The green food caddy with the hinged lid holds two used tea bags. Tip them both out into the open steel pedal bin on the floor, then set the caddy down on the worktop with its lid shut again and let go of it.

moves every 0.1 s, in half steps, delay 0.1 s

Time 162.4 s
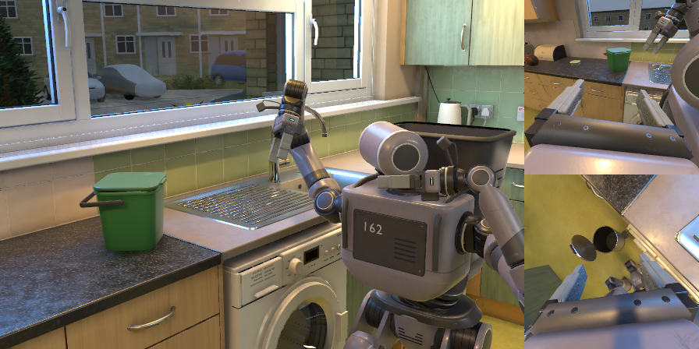C512 R508578666473591467477527593094e527575739 L570577584409510541542521588094e644630528

hold
R500494500 L500494500
R500482500e500482500 L500482500e500482500
R500464500e500464500 L500466500e500464500
R500452500e501454499 L500452500e499452499
R500452500e503454497 L500452500e497452500
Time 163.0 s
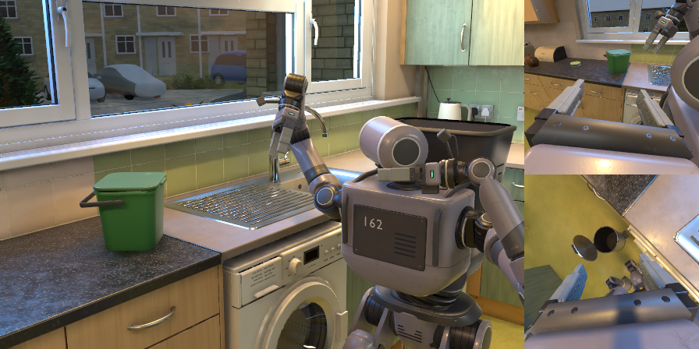C512 R508572666473591467477527593094e527571738 L570571584409510541542521588094e644626528

R500456500e501456499 L500454500e497454500
R500458500e500458500 L500456500e500458500
R500462500e499462501 L500462500e503462500
R500474500e496470504 L500476500e507474502
hold
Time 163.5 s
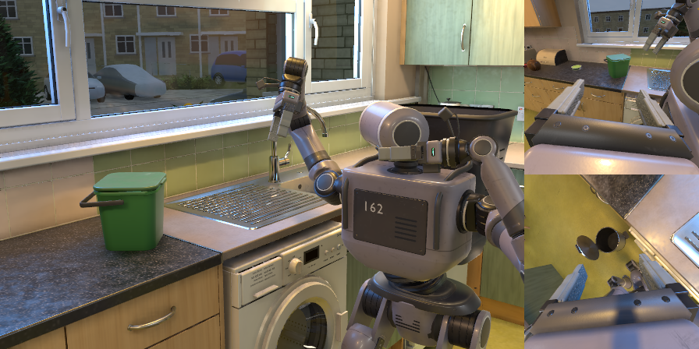C512 R508561666473591467477527593094e527559738 L570560584409510541542521588094e644614528

hold
hold
hold
R500500500
R483504503499504504487
R442512509494514514500
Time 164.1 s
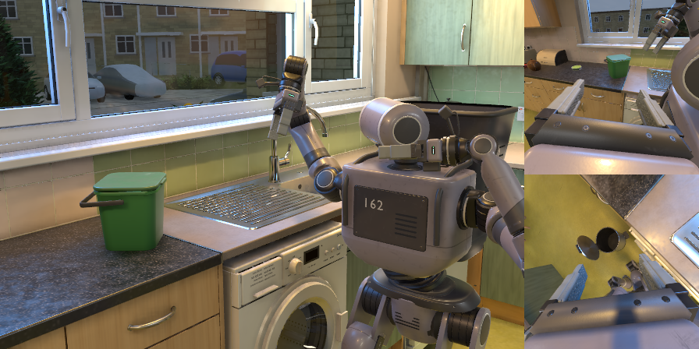C512 R508560666473591467477527593094e527557739 L570559584409510541542521588094e645613528

R406518518493520524474
R392522527495520527500
R393524534500516528461
R396526539505508528500e484548521
R399530545512502527487e486550520
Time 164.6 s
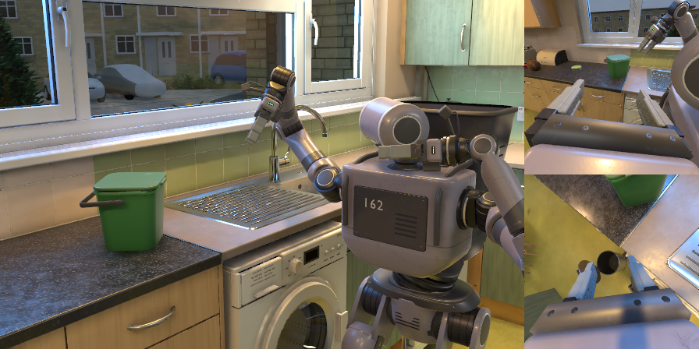C512 R486566672452582470486527595055e521567742 L570559583409510541542521588094e645613528

R404534551517498523500e486548517
R410538554521494516487e497538517
R418542560525490509500e503532514
R426544564527486505495e500534511
R433548565523482500500e501536513
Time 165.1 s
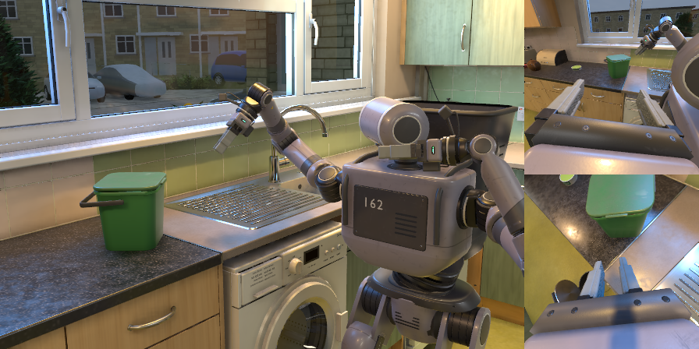C512 R461576685440577480479509597029e518578747 L570559584409510541542521588094e645613528

R437554567517480497495e511534517
R442558567509478497500
R447560566501476499495
R448562561494474503500
R448564556487476507496
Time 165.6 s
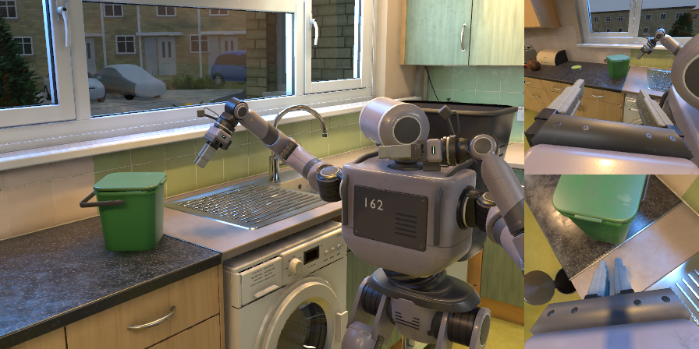C512 R444592704446580475457499590014e523590752 L570559584409510541542521588094e645612528

R447566549484478512500
R446568542483478517500
R444568532483482522500
R442568520485486525490
R440566508488488525500
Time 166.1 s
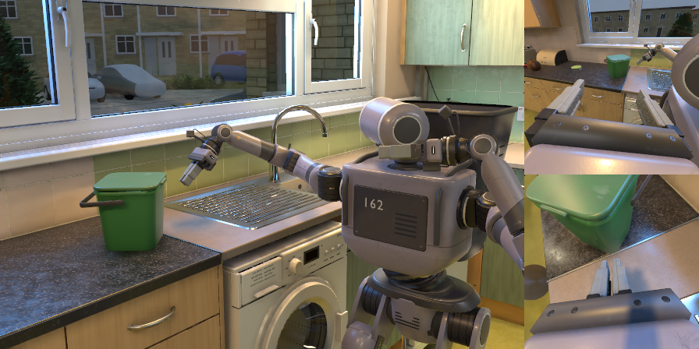C512 R429611715442566452440505580000e526602755 L570559584409510541542521588094e645612528

R449556499493492521500
R472530497
R493508498500500503500
hold
hold
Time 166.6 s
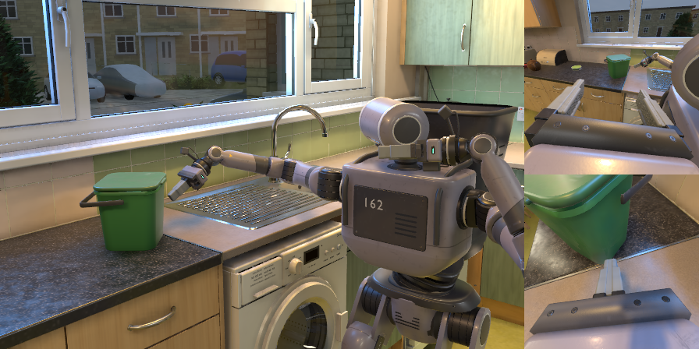C512 R420620715437556446436501577000e524606754 L570559584409510541542521588094e645612528

R466528483500504503500e476506490
R438554465500506506500e455510480
R440554455498506507500
R464534457494506508500
R495516452494500506500
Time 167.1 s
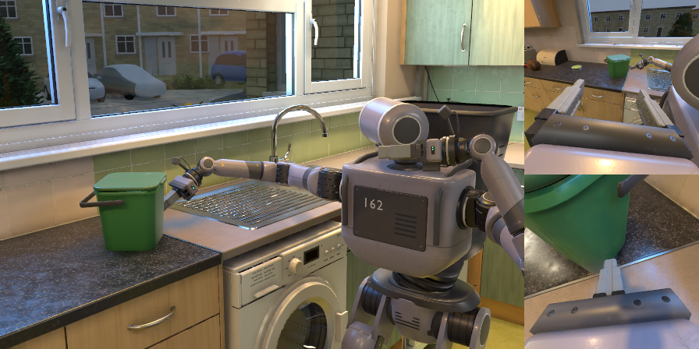C512 R410629708433553448439499579000e517607750 L570559584409510541542521588094e645612528

R519508445497494503500
R533504440500492500500
R536500437500494497500
R531498431501494496500e494494497
R527500427501494496500e489496494
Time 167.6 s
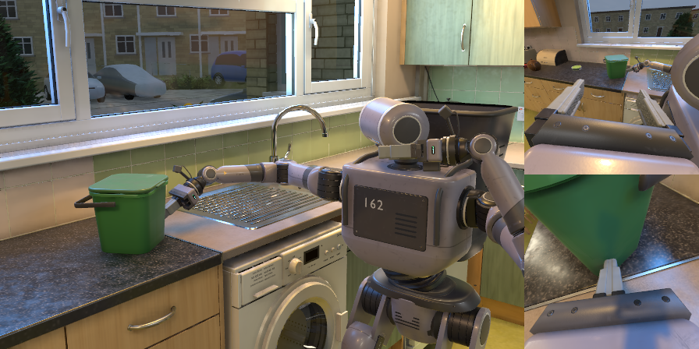C512 R415631693434551445436500577000e518605751 L570559584409510541542521588094e645612528

R521500421499492496500e479488490
R515502421499492496500e471484484
R510500421500494497500e466490480
R508496431500496497500
R515488475500502497500
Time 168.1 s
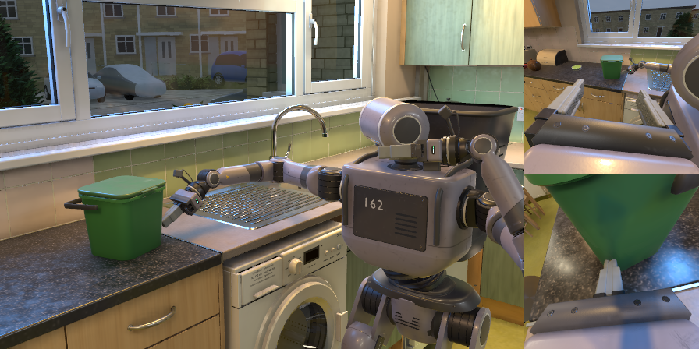C512 R419631674439554442432502573000e512603748 L570559584409510541542521588094e645612528

R521478524501508496500
R519468563504516496500
R504462579504522499500
R489456586503524500500
R476452587503526500500e517502509
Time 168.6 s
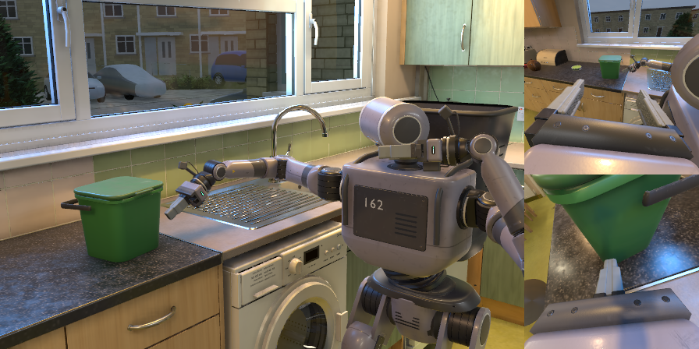C512 R423624681434556450440502580000e517602750 L570559583409510541542521588094e645612528

R469450580503524500500e501502501
R464446569503522500500e490500498
R464440555501518501500
R470442541500516503500
R483462522
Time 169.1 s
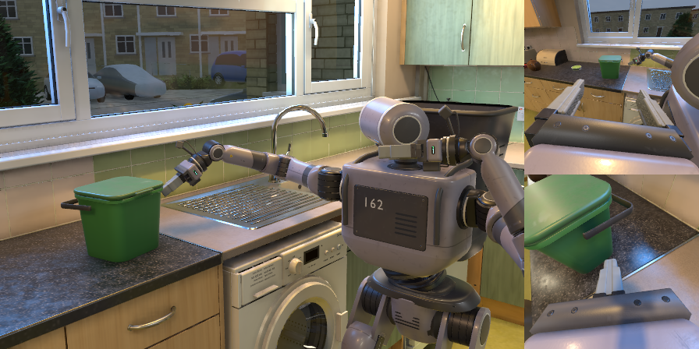C512 R415610701426557465458500591000e517601751 L570559584409510541542521588094e645612528

R493486507
hold
hold
R459510504499496501500
R418520507496490501500
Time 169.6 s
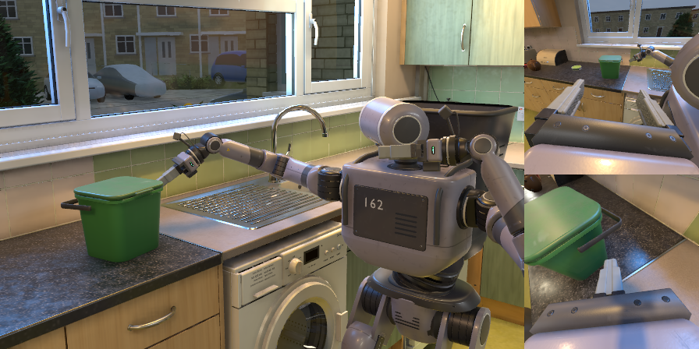C512 R413605704424556468461500592000e515601750 L570559584409510541542521588094e645612528

R401532504497488503500
R407534499501488504500
R420540489506488503500
R428546478508488503500
R435542471513488504500
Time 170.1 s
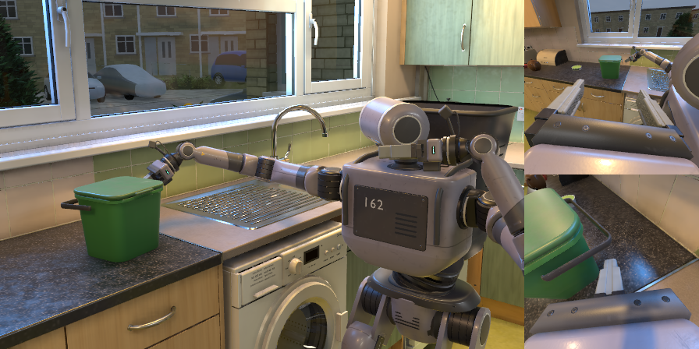C512 R389614703427555459450499587000e496600734 L570559584409510541542521588094e645612528

R442528469513490507500
R455484480505494514500
R469438491498494521500
R487408496498494524500
R503398489500492523500
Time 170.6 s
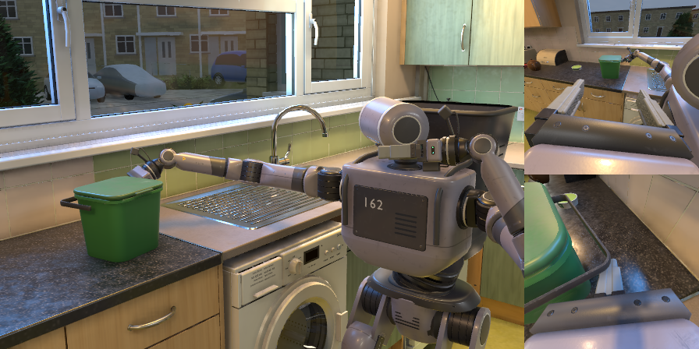C512 R377612698425550456444489582000e489600724 L570559584409510541542521588094e645612528

R520400480504488521500
R536408471510484519500
R556426460515482513500
R571446450520480509500
R586468445527480505500
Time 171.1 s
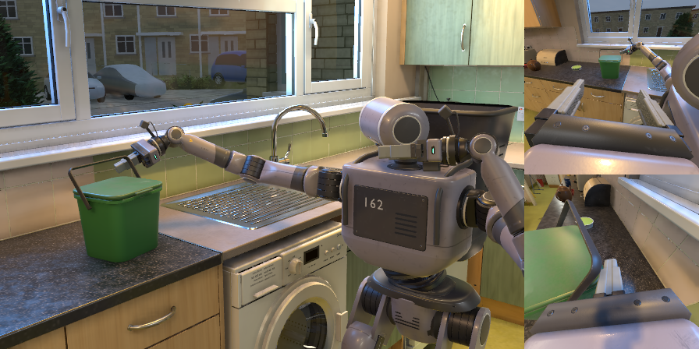C512 R386587690424540449437472572000e492598728 L570559584409510541542521588094e645612528

R591486442533480502500
R596496443535484502500
R597500448535488505500
R598502452535494508500
R594504453535498510500
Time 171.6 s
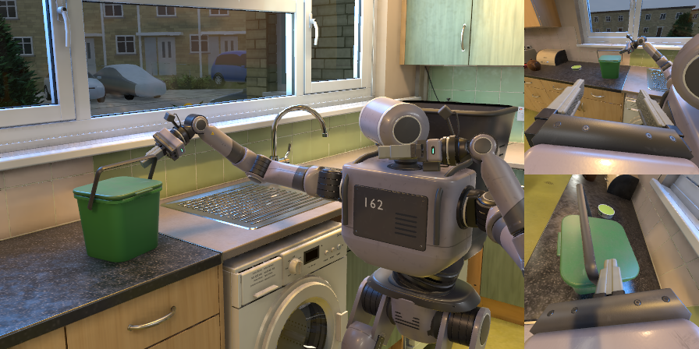C512 R411583676429552453430450550000e496599734 L570559584409510541542521588094e645612528

R577506442534500515500
R556510429531502517500
R534516417529504522500
R517524414527506524500
R498536415524508524500e463492444
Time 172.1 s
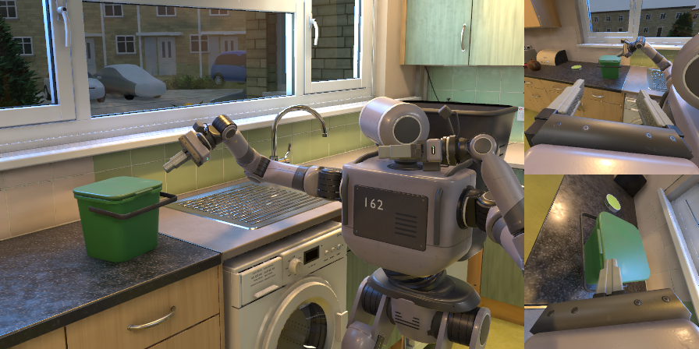C512 R426585660420552469440428535000e493598731 L570559584409510541542521588094e645612528

R483546416524510524500e464494440
R470560426522510526500e467502440
R464562437519512526500e471508442
R475542463512508516500
hold
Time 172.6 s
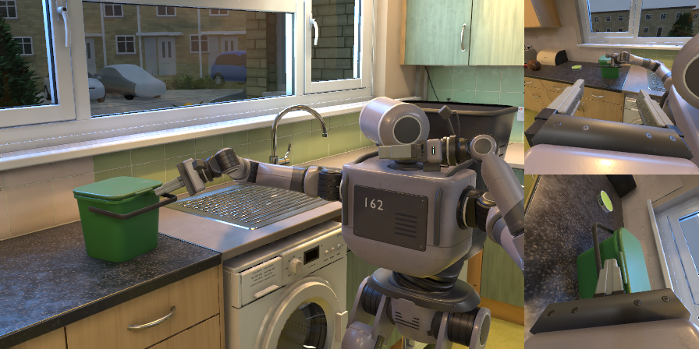C512 R421598640408537488462410522000e484598715 L570559583409510541542521588094e645612528

R501500501
hold
R497502503
R487502513
R474506522
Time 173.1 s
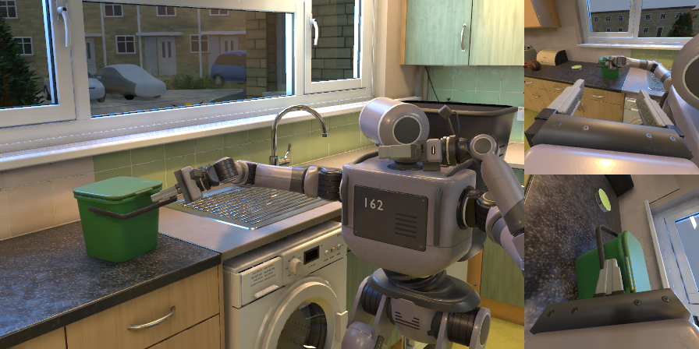C512 R419600639407534490464409520000e483599714 L570559583409510541542521588094e645612528

R470508526500500503500
R471508525500500503512
R484500515
R496492504501500501536
hold
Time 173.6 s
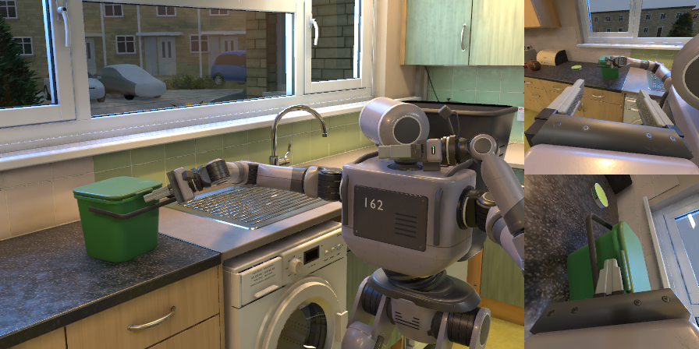C512 R413601644406533490465409521000e485599717 L570559584409510541542521588094e645612528

hold
hold
R500498500
R497474500
R493446504
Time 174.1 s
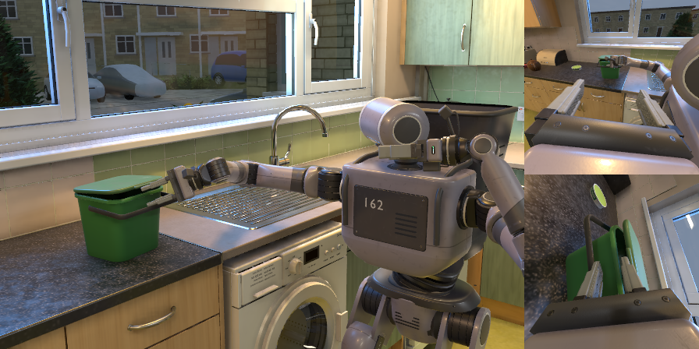C512 R413599644406533490466408520036e484599716 L570559584409510541542521588094e645612528

R483428511
R470426518500502500500
R454424528
R444426532
R434436539
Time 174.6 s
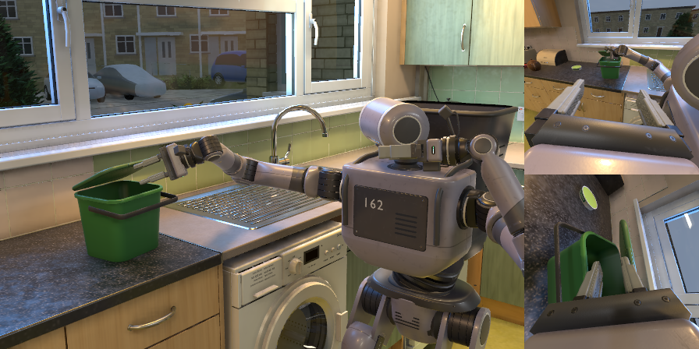C512 R407582648406534490465408520036e483596713 L570559584409510541542521588094e645612528

R426450544
R420464550
R420472553497502497500
R421482557497502494500
R426492564496502493500
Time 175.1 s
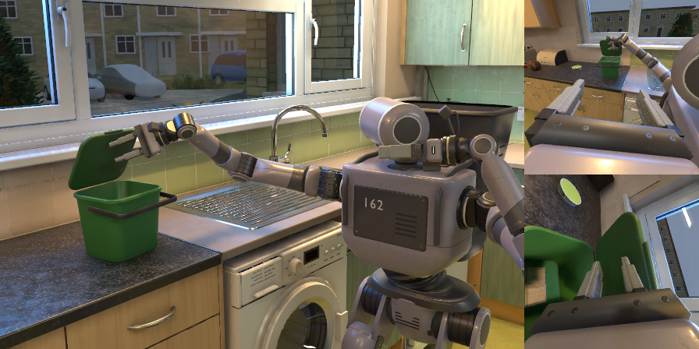C512 R388570660407535490464409521036e481591707 L570559584409510541542521588094e645612528

R438500577496502493500
R456504579496502490500
R495516541492502483500
R533530493489504474500
R551536470488504470500e503498511
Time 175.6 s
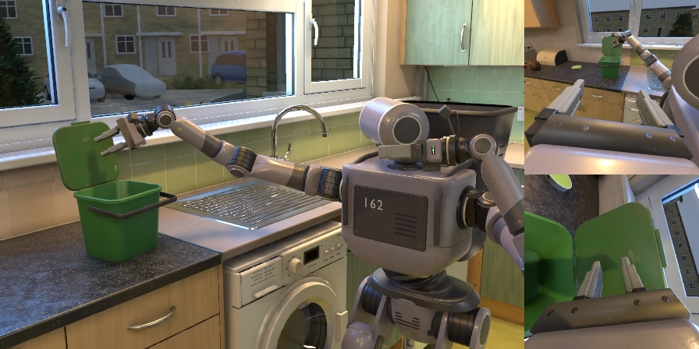C512 R375570676411544489454415526036e481587702 L570559584409510541542521588094e645612528

R554536467488504470500
R554536467488504470500
R556536465486504469500
R554534467486504469500
R554534467486504469500
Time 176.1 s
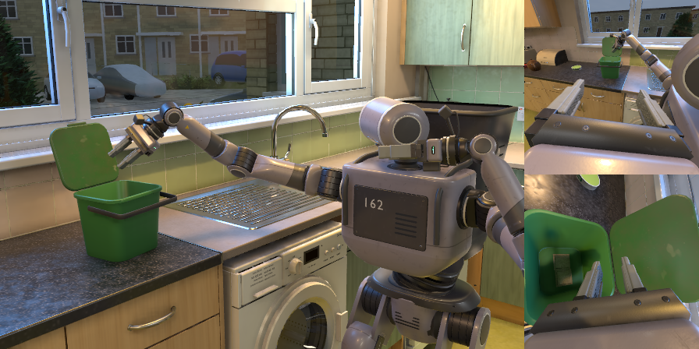C512 R390580668425565485435434537036e481587704 L570559584409510541542521588094e645612528

R556534465486504469500
R556534465486504469500
R556534465486504469500
R556534465486504469500
R556532465488502470500
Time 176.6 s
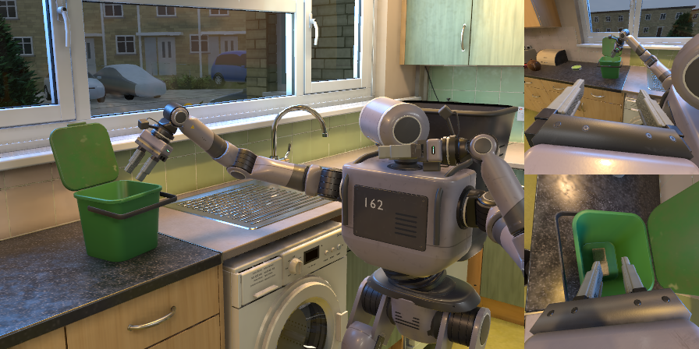C512 R405589658445581479422460548036e481588703 L570559584409510541542521588094e645612528

R553530468488502473500
R534518481492502483500
hold
R500500500499500499500
hold
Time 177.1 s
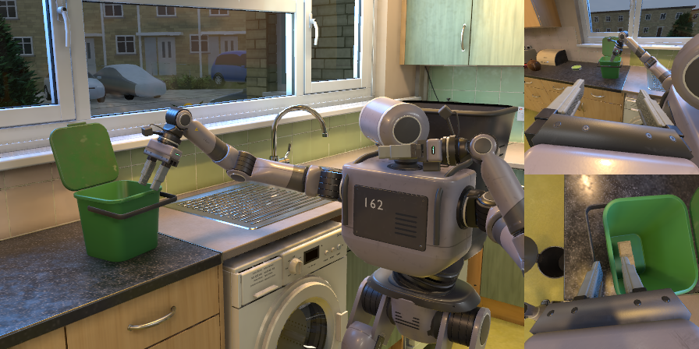C512 R415594652461588473417479552036e481590703 L570559584409510541542521588094e645612528

hold
R500500500
R494512494
R483534486499500499500
R475550480497500497500
R471554478496500499500
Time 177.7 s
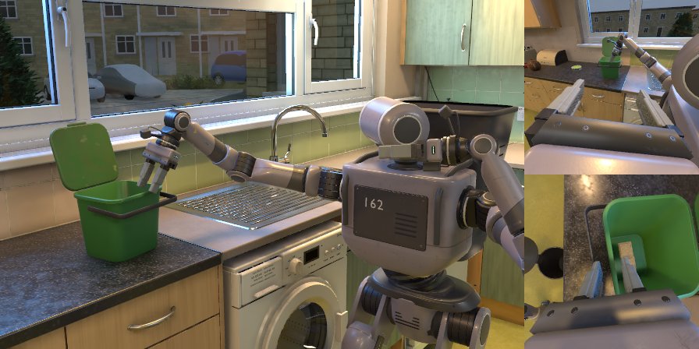C512 R413597651461588472417480552036e480591703 L570559584409510541542521588094e645612528

R475550480
R480544483
R489530489
R496514496
hold
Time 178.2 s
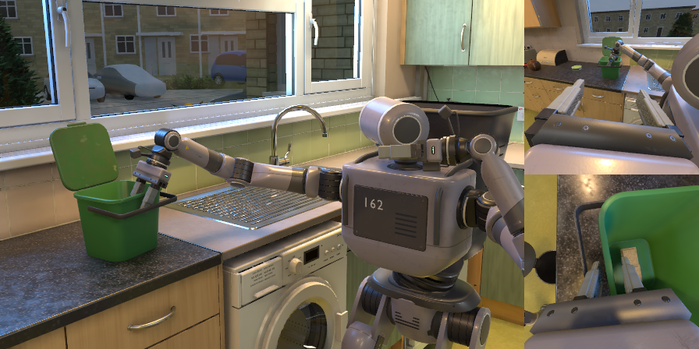C512 R407610646462588471417481552036e479595701 L570559584409510541542521588094e645612528

hold
R500498500500500500464
hold
hold
hold
hold
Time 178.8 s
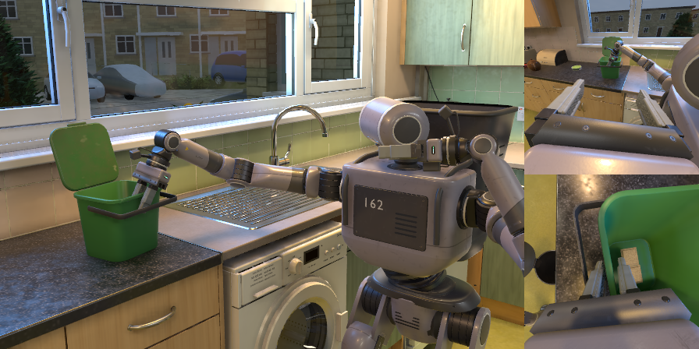C512 R407610646462587470417481553015e479595701 L570559584409510541542521588094e645612528

hold
R500500500500500500500
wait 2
R501484499
R503466497
R503454497
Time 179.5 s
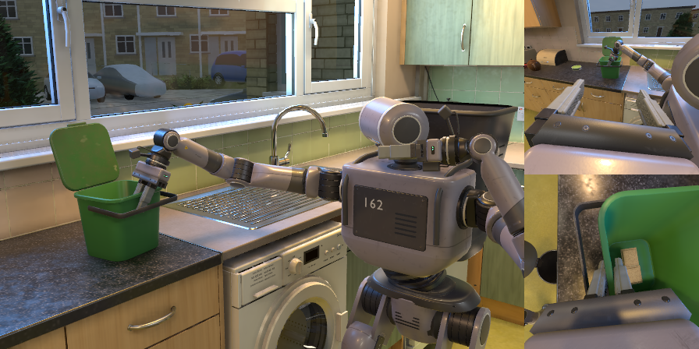C512 R407608646463588470417483553015e479595700 L570559584409510541542521588094e645612528

R506454497
R504470499503500506500
R500486500
hold
hold
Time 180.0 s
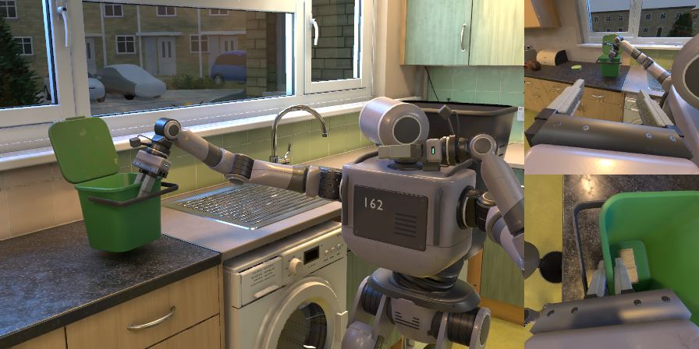C512 R408601645462588470417482553015e479591697 L570559584409510541542521588094e645612528

R522484465
R543474430500500500500
R558466410
R561468413500500500500
R564472413500502500500
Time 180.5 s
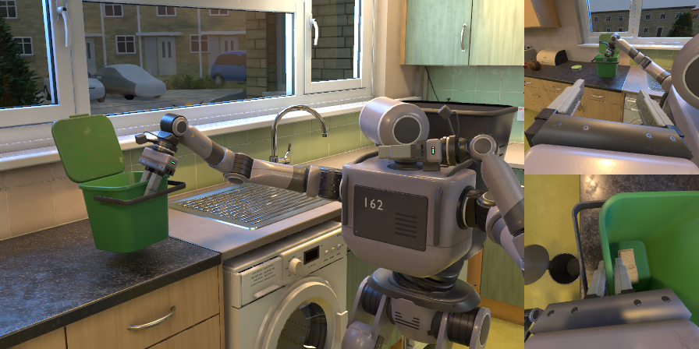C512 R419596629463588470417483553015e479589689 L570559584409510541542521588094e645612528

R568476415499502499500
R569480416499504499500
R572484419497504497500
R575488419496504496500e508486456
R578494422494504491500e509488458
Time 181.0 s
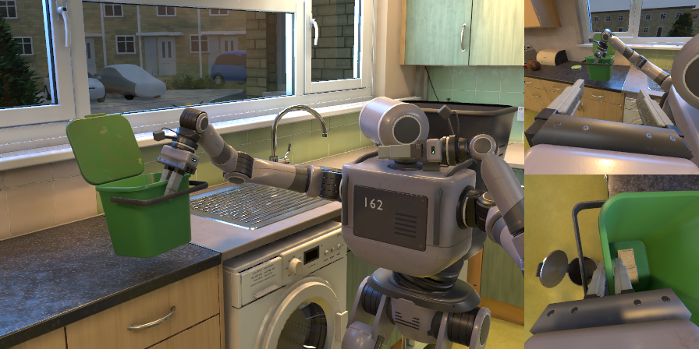C512 R435591608465588469419488557015e479586679 L570559584409510541542521588094e645612528

R580498422492504489500
R582504423490504487500
R583510425488504484500
R583516425486504480500
R583522425483502477500
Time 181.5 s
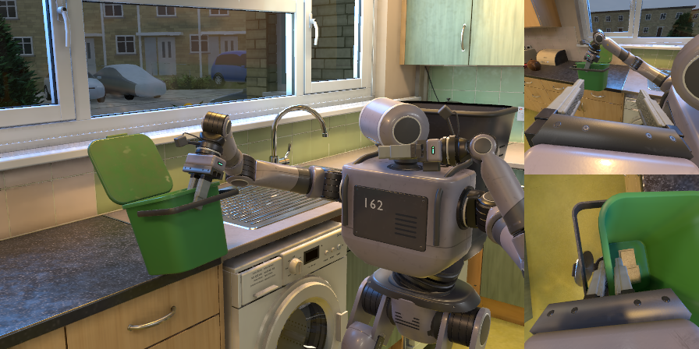C512 R457593587476589461422506562015e481586667 L570559583409510541542521588094e645612528

R583528428482500476500
R582530429479500476500
R583532431481500474500
R583534433479500473500
R584536435479500473500
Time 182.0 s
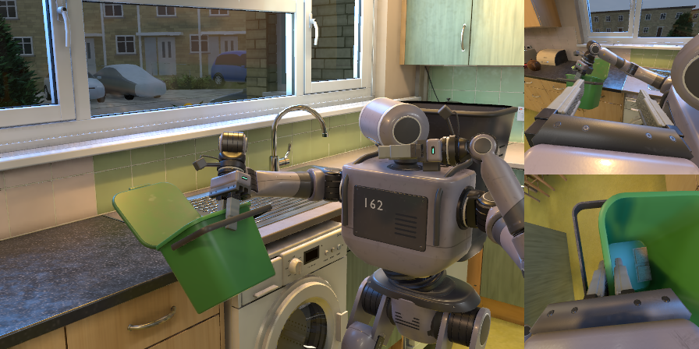C512 R479602567496583444428536559015e482594659 L570559583409510541542521588094e645612528

R584538438478498471500
R584538440478498471500
R583540445478498471500
R586540448478498471500
R586540453478498471500
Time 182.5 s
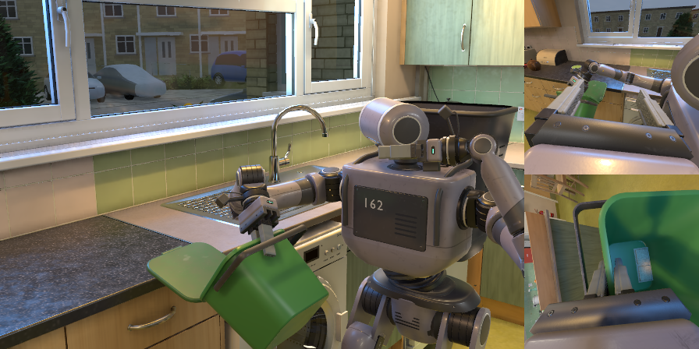C512 R501613550517567427442566547015e484608654 L570559583409510541542521588094e645612528

R584538457478498471500
R580534462476498470500
R574532467476500470500
R567528474476500470500
R563522481476500470500
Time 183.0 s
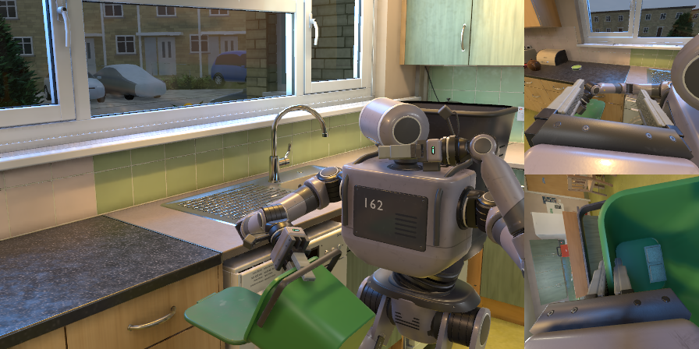C512 R523624538533542415463588529014e490626650 L570559583409510541542521588094e645612528

R553514488478502471500
R544506494478502471500
R533496499478502471500
R525486503476502470500
R517470506476502470500
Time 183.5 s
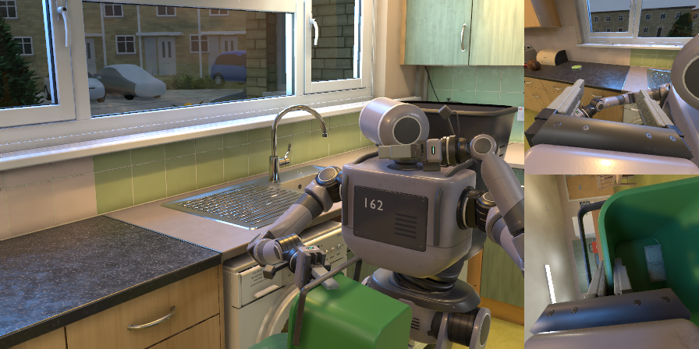C512 R536626536539509408492599506014e500645653 L570559583409510541542521588094e645612528

R507460507476502470500
R493442513475502471500
R484432518475502471500
R474422522474502470500
R470420526475500469500
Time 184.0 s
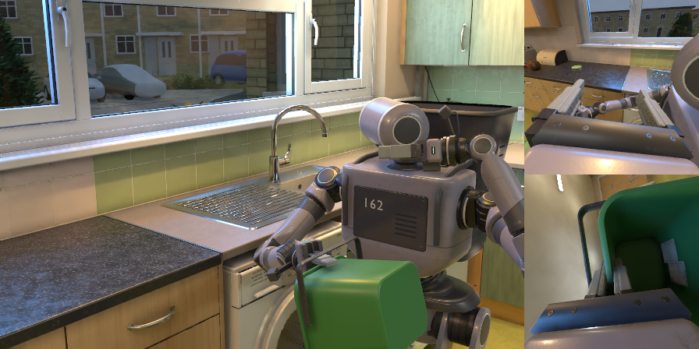C512 R535613538537480409516598486014e503650655 L570559583409510541542521588094e645612528

R464422532475500469500
R460428536475502471500
R448444544475502471500
R440460553476502470500
R430480560476502470500
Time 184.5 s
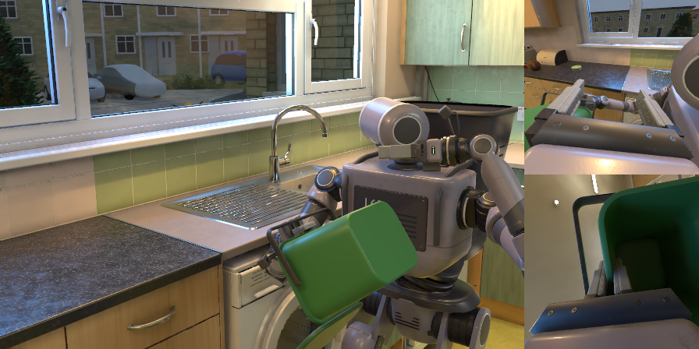C512 R524594548528452417541584465014e511657656 L570559583409510541542521588094e645612528

R428492561476502473500
R453498540483502483500
R484498515492500491500
hold
hold
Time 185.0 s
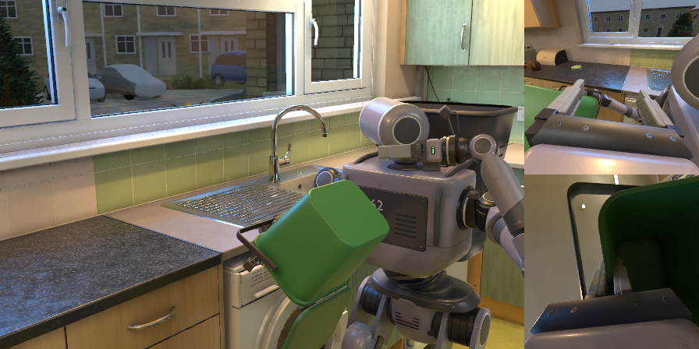C512 R513592559519437424553571454014e525666658 L570559583409510541542521588094e645612528

hold
hold
R503496497497500497500
R504496499
R503496500
hold
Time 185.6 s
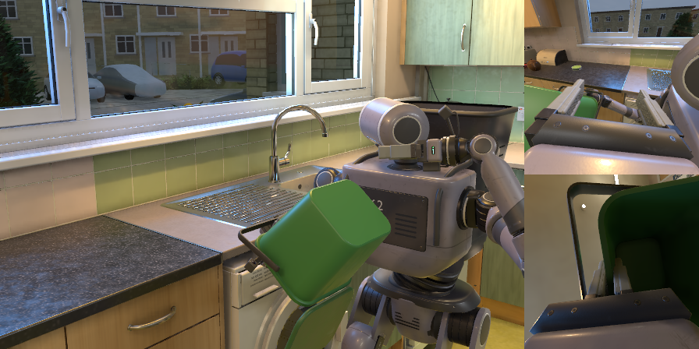C512 R513592558518437425553571454014e525666657 L570559583409510541542521588094e645612528

hold
R502494479503492503500
R501490458508486511500
R498486449514484517500
R496486450515486521500
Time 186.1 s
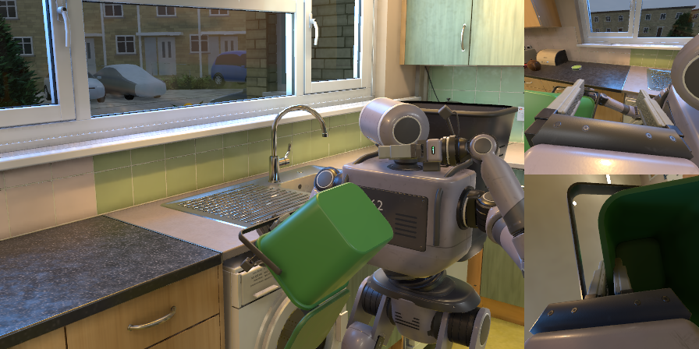C512 R513592552528442423551577461014e520662655 L570559583409510541542521588094e645612528

R492484455517488523500
R489484457517490526500
R485482462517494529500
R481482466517496529500
R475480474518498530500
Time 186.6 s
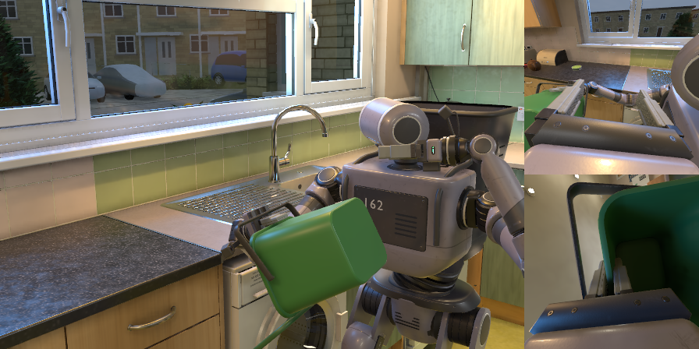C512 R510588541547466418532593480014e503644648 L570559583409510541542521588094e645612528

R472478483518498530500
R466476491518500530500
R463478497518502530500
R457478505518504530500
R456476512518506530500
